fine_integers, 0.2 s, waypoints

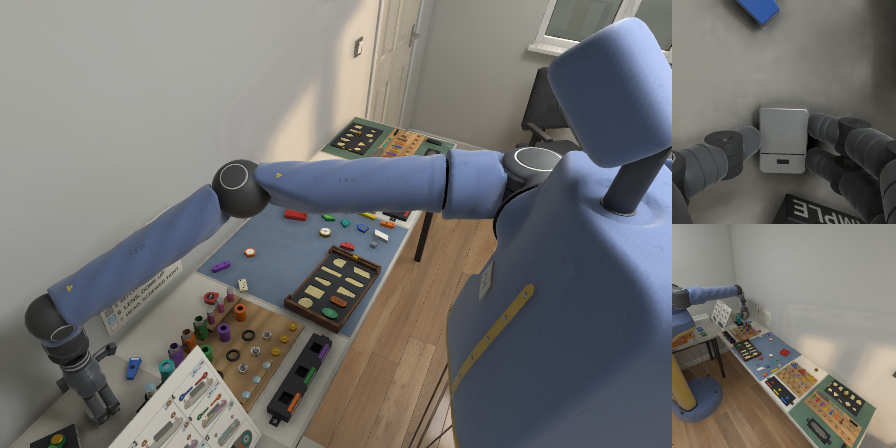R 953 30 845, 0 0 -100, -86 50 0, 34, tips 0 -29 176, 15 27 178, -15 28 178. Base. Camera 383 504 1901, 6 -77 -63, -99 -14 7
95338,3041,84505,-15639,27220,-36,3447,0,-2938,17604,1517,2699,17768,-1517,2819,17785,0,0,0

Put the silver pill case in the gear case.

94496,1310,86632,-15518,27289,-29,1972,0,-2487,17500,1517,2304,17655,-1517,2547,17705,6,15,2
